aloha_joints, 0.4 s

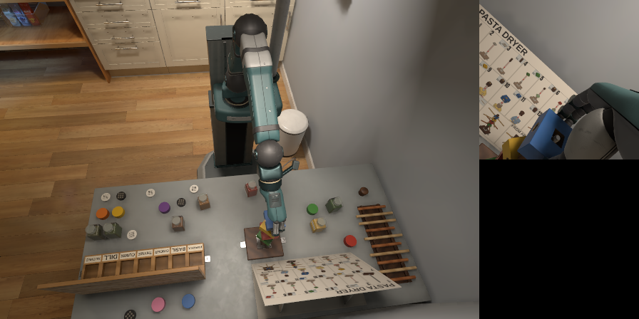R joints -3 20 99 21 3, 663 48 325, 6 3 -100, 100 1 6, 51, tips 15 12 124, 21 78 125, 4 79 125. Torso joints 696. Base. Camera 896 -115 1115, -50 9 -86, 11 99 3
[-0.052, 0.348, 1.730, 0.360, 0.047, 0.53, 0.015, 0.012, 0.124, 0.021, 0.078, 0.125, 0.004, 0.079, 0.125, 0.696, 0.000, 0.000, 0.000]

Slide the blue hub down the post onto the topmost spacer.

[-0.055, 0.369, 1.743, 0.329, -0.015, 0.38, 0.016, 0.026, 0.123, 0.020, 0.070, 0.125, 0.004, 0.073, 0.124, 0.696, 0.000, 0.000, 0.000]
